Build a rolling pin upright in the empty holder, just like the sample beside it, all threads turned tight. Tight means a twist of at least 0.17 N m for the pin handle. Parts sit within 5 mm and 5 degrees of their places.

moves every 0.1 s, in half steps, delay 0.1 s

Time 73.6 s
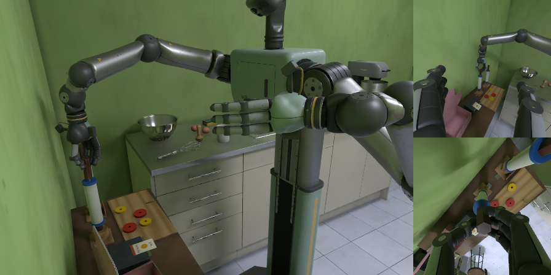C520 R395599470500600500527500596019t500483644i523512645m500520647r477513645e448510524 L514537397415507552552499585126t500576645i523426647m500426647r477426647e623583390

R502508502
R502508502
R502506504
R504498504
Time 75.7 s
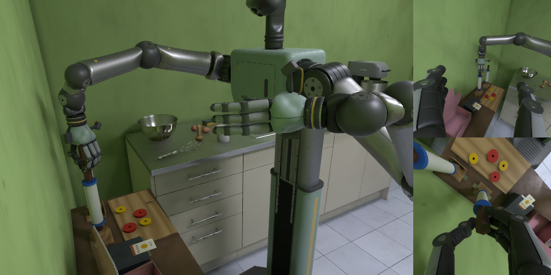C520 R395601469500600501590501457019t500482644i523511645m500519646r477512645e447516522 L514537397415507552552499585126t500576645i523426647m500426647r477426647e623583390

R502500504498612500500e501504490
R504500504498612498500e501506492
R504498502500614500500e503504492
R502500502500612500500e503502492
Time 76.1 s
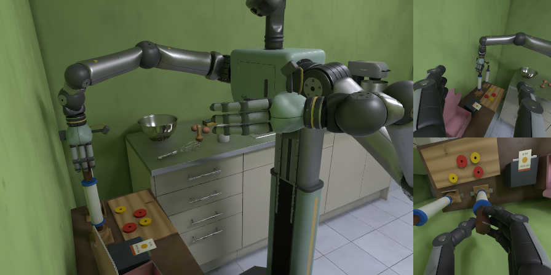C520 R395601469500600500527500404019t500482644i523511645m500519646r477512645e447516522 L514537397415507552552499585126t500576645i523426647m500426647r477426647e623583390

R502500504500612500500
R502498504498614500500e501506492
R502500504498614500500e503498494
R502500504498614500500e500502496
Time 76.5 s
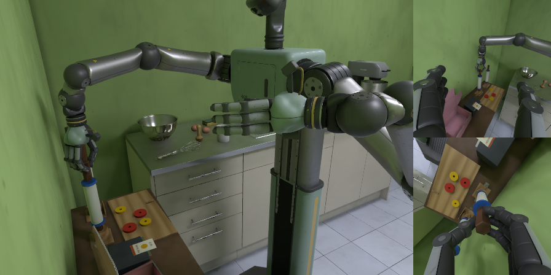C520 R395601469500600500446500416019t500482644i523511645m500519646r477512645e447516522 L514537397415507552552499585126t500576645i523426647m500426647r477426647e623583390

R502498504498612500500
R502500504500604500500e499518494
R502500504500566500500
R502498502500526500500
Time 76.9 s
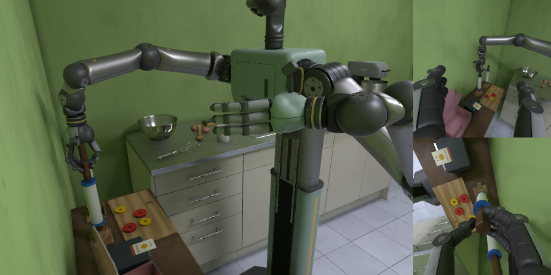C520 R395601469500600500402500481019t500482644i523511645m500519646r477512645e446517522 L514537397415507552552499585126t500576645i523426647m500426647r477426647e623583390

R504498504
hold
hold
hold
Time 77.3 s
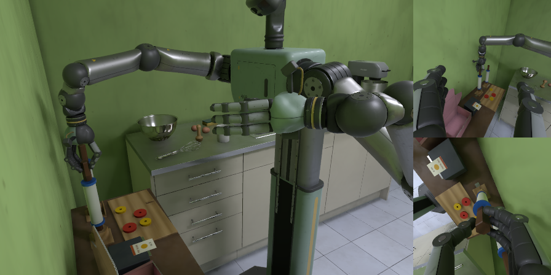C520 R395601469500600500400500493019t500482644i523511645m500519646r477512645e446518522 L514537397415507552552499585126t500576645i523426647m500426647r477426647e623583391

hold
hold
R503500506
hold
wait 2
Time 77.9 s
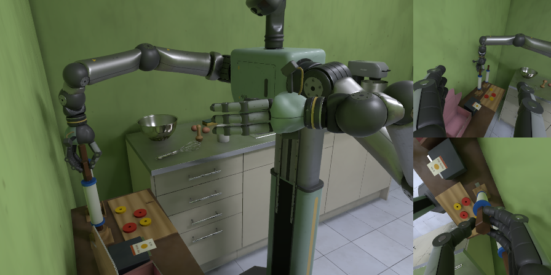C520 R395601470500600500400500493019t500482644i523511645m500519646r477512645e446518523 L514537397415507552552499585126t500576645i523426647m500426647r477426647e623583391

R501500506500484500500t500503499m500495499
R501500506500464500500t500499500m500499500
R504500504500432500500i500501500m500501500r500501500
R504500504500404500500t500499500
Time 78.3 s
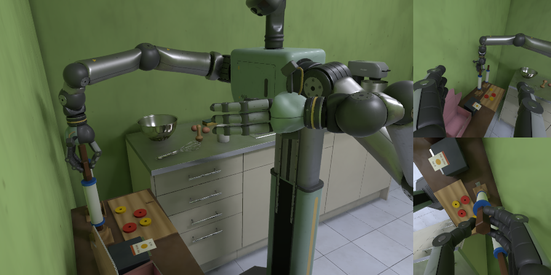C520 R395601470500600500402500480020t500482644i523511645m500520647r477512645e446517523 L514537397415507552552499585126t500576645i523426647m500426647r477426647e623583391

R502498504500390500500t500499500i500502500m500501500r500502500e511474495
R502498504500390500500t500499500i500502500r500502500
R503498506500390500500t500495500i500506500m500504499r500506500
R504498504498386500500t500495500i500508501r500508501e502494496
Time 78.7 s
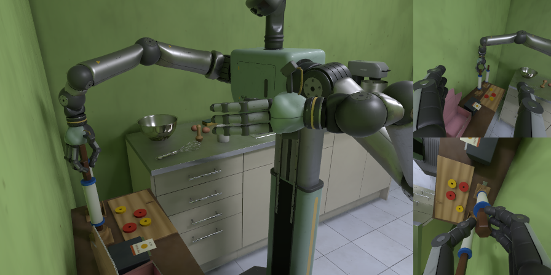C520 R395601470500600500444500417024t500480645i523513645m500522647r477514645e447512523 L514537397415507552552499585126t500576645i523426647m500426647r477426647e623583390

R501498506500386500500i500508501m500502500e500506496
R499500506500388500500i500506501r500505501e501508494
R502500504500386500500i500504501r500503501e501508494
R504498504500386500500m500499500
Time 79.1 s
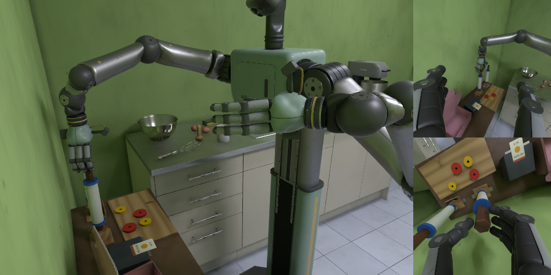C520 R395601470500600500524500403031t500475645i523521646m500525646r477521646e448511523 L514537397415507552552499585126t500576645i523426647m500426647r477426647e623583390

R504498504500386500500e503502494
R504498504500388500500r500501500e500508496
R502500504498390500500e498510496
R502500504500386500500e501508494
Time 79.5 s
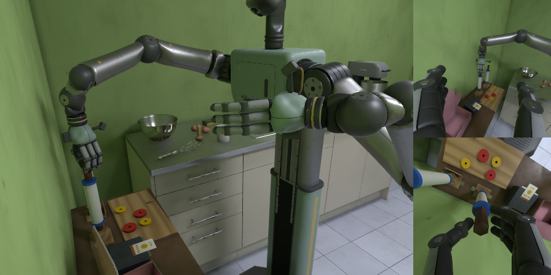C520 R395601470500600500589500454031t500475645i523523646m500524647r477523646e448511523 L514537397415507552552499585126t500576645i523426647m500426647r477426647e623583390

R502500504500386502500
R502498504500388500500e503502494
R502496504500386500500e501508494
R502498504498388500500e500506496
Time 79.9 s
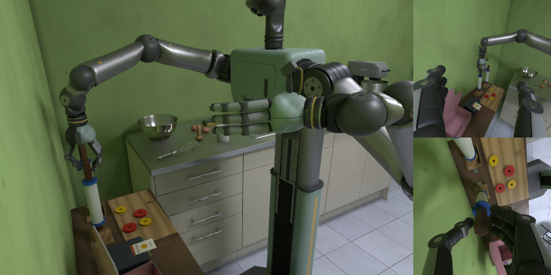C520 R395601470500600500593500537031t500475645i523523646m500524647r477523646e448510523 L514537397415507552552499585126t500576645i523426647m500426647r477426647e623583390

R501500506498388500500e500502496
R502498504500396500500e502504496
R502498504500436502500
R504500502500476500500
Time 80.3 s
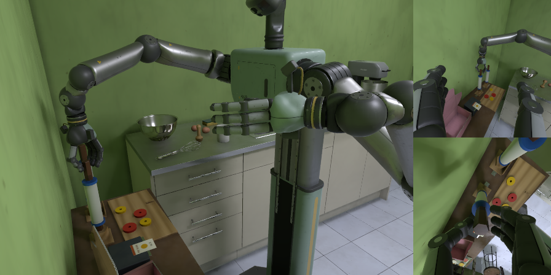C520 R395601471501600500537500593031t500475645i523523646m500524647r477523646e448510524 L514537397415507552552499585126t500576645i523426647m500426647r477426647e623583390

hold
hold
R502498504500498500500t500501500i500499500m500498500r500499500
Rt500504500i500496500m500495500r500495500
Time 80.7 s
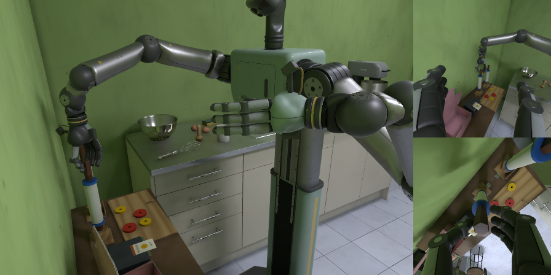C520 R395601470501600500527500596031t500475645i523523646m500524647r477523646e448510523 L514537397415507552552499585126t500576645i523426647m500426647r477426647e623583390

R502498502
R502498502500506502500t500504500i500496500m500495500r500495500
R502498502500534502500t500504500i500496500m500496500r500496500
R502498504498566500500t500499500i500501500m500499500r500501500
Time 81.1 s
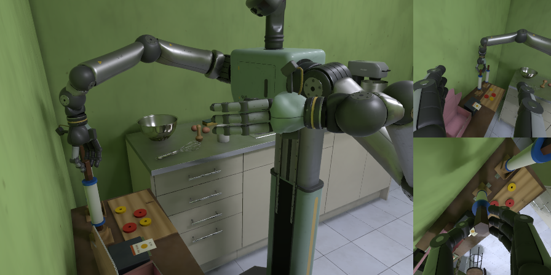C520 R395601470500600500527499596023t500478645i523519646m500519647r477519646e448510523 L514537397415507552552499585126t500576645i523426647m500426647r477426647e623583390

R502500504498590500500t500509497i500496499m500495498r500496499
R502500504500602500500t500519492i500491497m500489496r500491497
R502500504500608498500t500525489i500488496m500486495r500488496
R504498504500608498500t500521490e501510492
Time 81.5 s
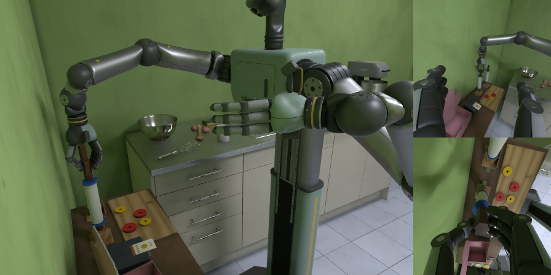C520 R395601470500600500578500562020t500481644i523515645m500519647r477515646e446514524 L514537397415507552552499585126t500576645i523426647m500426647r477426647e623583390

R504498504500608500500t500518492i500494498m500482494r500494498
R504498504500606500500t500514495i500499500m500484496r500498500e502502496
R504498504500610500500t500511496i500501501m500485496r500501501e504496496
R504498504500610500500t500508497i500503501m500486496r500503501
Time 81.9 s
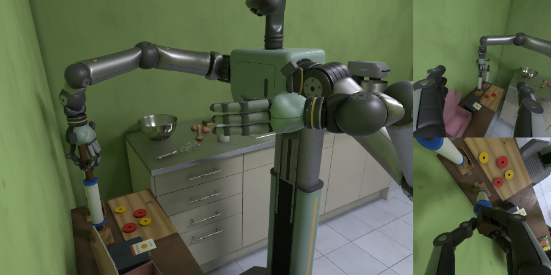C520 R395601470500600500599500487019t500485643i523506642m500522647r477506643e446516524 L514537397415507552552499585126t500576645i523426647m500426647r477426647e623583390

R502498502500610500500t500506498i500504502m500487497r500504502e503504494
R502500504500610500500t500503499i500505502m500489497r500505502
R502498504500608500500t500502500e503502494
R502500504500610500500t500502499i500503501m500491497r500504501e503500494
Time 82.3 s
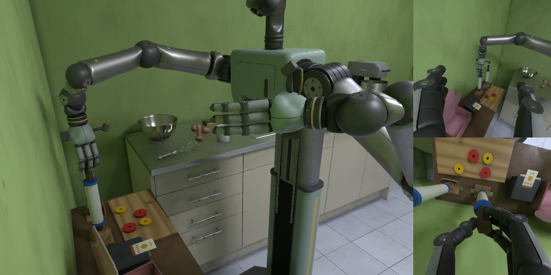C520 R395601470500600500559500419020t500484644i523510644m500522647r477510644e446516524 L514537397415507552552499585126t500576645i523426647m500426647r477426647e623583390

R502500504500608500500t500502499i500503501m500492498e503502492
R502500504500610500500t500502499e503504492
R502498504500610500500t500503499m500490497e503504492
R502498504498610500500t500505498i500499500r500499500e501502494
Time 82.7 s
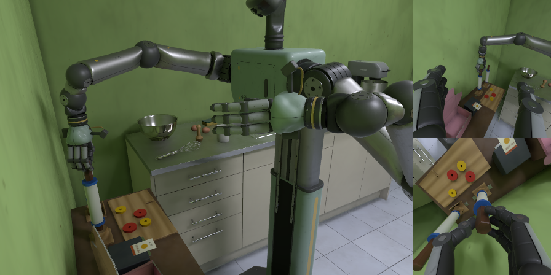C520 R395601470500600500481500402021t500482645i523514646m500520647r477513645e446515524 L514537397415507552552499585126t500576645i523426647m500426647r477426647e623583390

R502500504498610500500t500507498m500489497e501504494
R502498504500608500500m500490497e503506492
R504498504500606500500r500499500e503504490
R504498502500602500500i500499500m500489497
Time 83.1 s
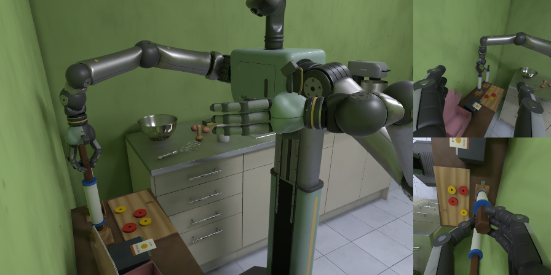C520 R395601470500600500416500446020t500482645i523513646m500520647r477512645e446515524 L514537397415507552552499585126t500576645i523426647m500426647r477426647e623583390

R502498502498564500500t500506498m500491498
R502500504498524500500
Rt500504499i500501500m500492498r500501500
Rt500503499
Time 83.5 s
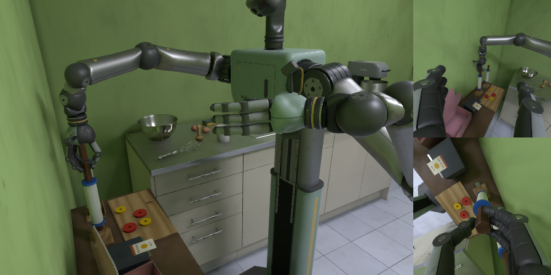C520 R395601470500600500400500493020t500482645i523512646m500520647r477512645e446517524 L514537397415507552552499585126t500576645i523426647m500426647r477426647e623583390

Ri500502500
R502498502500498500500t500502499i500501500m500494498
R502498502500484500500t500501500i500499500m500498500
R502500504500464500500t500501500i500499500m500501500
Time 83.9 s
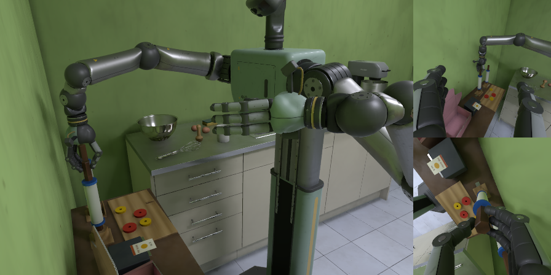C520 R395601470500600500400500491021t500481645i523514646m500520647r477513645e446517524 L514537397415507552552499585126t500576645i523426647m500426647r477426647e623583390

R504500504500432500500t500499500i500501500e505488494
R504500504500404500500m500501500r500501500
R503498506500392500500i500502500m500501500r500502500
R501498506500388500500t500497500i500503500m500503500r500504500
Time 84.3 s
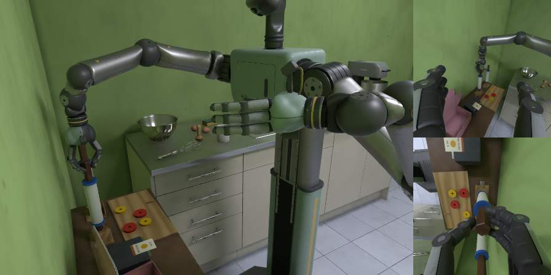C520 R395601470500600500421500439024t500480645i523514646m500522648r477513645e446514524 L514537397415507552552499585126t500576645i523426647m500426647r477426647e623583390

R502498504500386500500t500494499i500508500m500505499r500508500
R502498502500388500500t500495500i500508501m500503499r500508501e505498494
R502500502500388502500t500497500m500501499r500507501e500506496
R502500504500388500500m500499500e500506498
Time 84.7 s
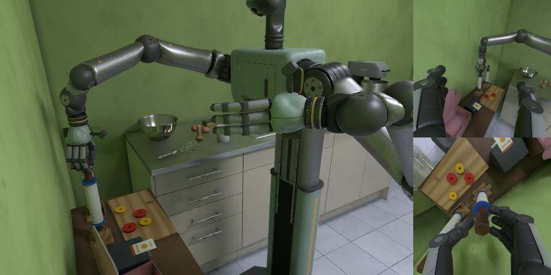C520 R395601470500600500494500400032t500475645i523521646m500525647r477520646e448510524 L514537397415507552552499585126t500576645i523426647m500426647r477426647e623583390

R502498504500388500500i500502500e501504494
R502498504500388500500m500499500e501506494
R502500504500388500500i500501500e501508494
R502498504500386500500
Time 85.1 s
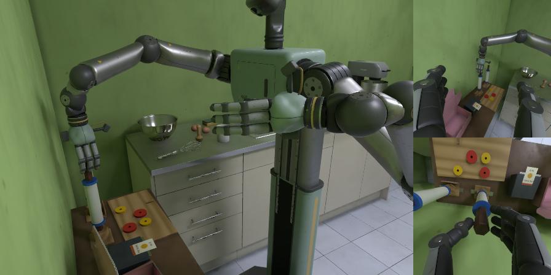C520 R395601470500600500570500428032t500475645i523523646m500524647r477523646e447511524 L514537397415507552552499585126t500576645i523426647m500426647r477426647e623583390

R502498504500386500500e503502494
R502498504500386502500e501506494
R502500502500388500500m500499500e503506494
R502498504500388500500e503502492
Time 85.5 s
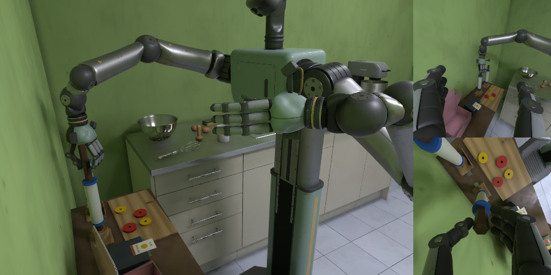C520 R395601470500600500600500506031t500475645i523523646m500524647r477523646e447510524 L514537397415507552552499585126t500576645i523426647m500426647r477426647e623583390

R502498502500388500500e501508494
R502498504500388502500e499508494
R502500504500388502500e501506494
R502500504500396500500e503504492
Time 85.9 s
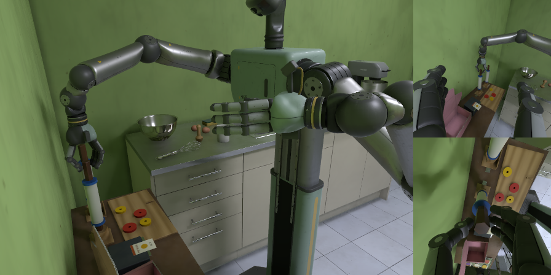C520 R395601470500600500562500579031t500475645i523523646m500524647r477523646e447511524 L514537397415507552552499585126t500576645i523426647m500426647r477426647e623583390

R504498504500436500500
R502498504500478500500
R502498504500496500500
hold
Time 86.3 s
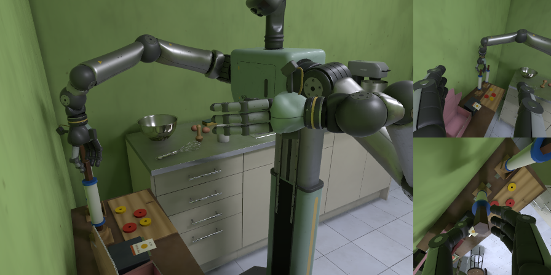C520 R395601470500600500527500596031t500475645i523523646m500523647r477523646e448510524 L514537397415507552552499585126t500576645i523426647m500426647r477426647e623583390

Rt500502500i500499500m500498500r500499500
R502500502500494500500t500505500i500496500m500494500r500496500
R502500502500486500500
R502498504500488500500t500505500i500496500m500494500r500496500
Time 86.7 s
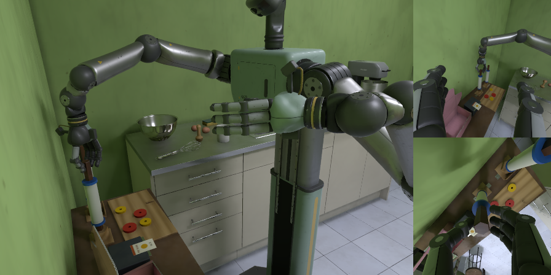C520 R395601470500600500523500597025t500477645i523521646m500520647r477521646e448510523 L514537397415507552552499585126t500576645i523426647m500426647r477426647e623583390

R502498504498500500500t500504500i500496500r500496500
R502498504498532500500t500505498i500498499m500496498r500498499
R502498504500564500500t500515494i500494498m500491496r500494498
R502498504500590500500t500522489i500491496m500487494r500491496
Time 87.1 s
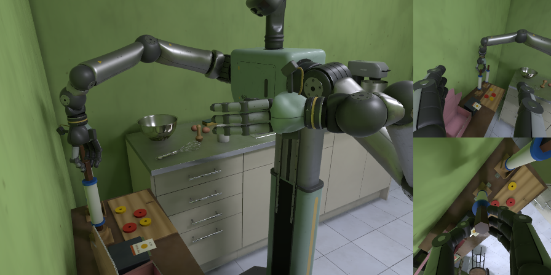C520 R395601470500600500536500593021t500480645i523517646m500519647r477517646e447510524 L514537397415507552552499585126t500576645i523426647m500426647r477426647e623583390

R502498504500604500500t500519491i500493497m500487495r500493497
R502496504500610500500t500516493i500494499m500484495r500495499
R504496504500610500500t500513495i500498500m500482495e499516494
R504496504498610500500r500499501e501504494
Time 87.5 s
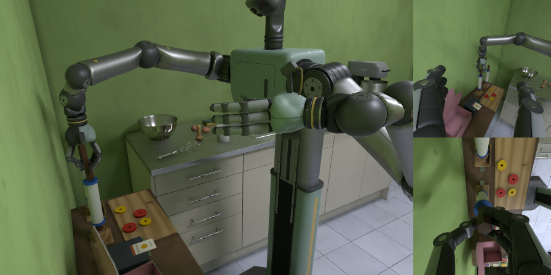C520 R395601470500600500591500542018t500485643i523510643m500521647r477510643e446515524 L514537397415507552552499585126t500576645i523426647m500426647r477426647e623583390

R504496504498610500500t500511496m500482495e503498494
R504498504500612500500t500510497i500501501m500486496r500501501e503502492
R502498504500612500500t500508498i500502502m500487497r500502501e501506490
R502498502500612500500t500506498i500503502m500488497r500503501e503504490
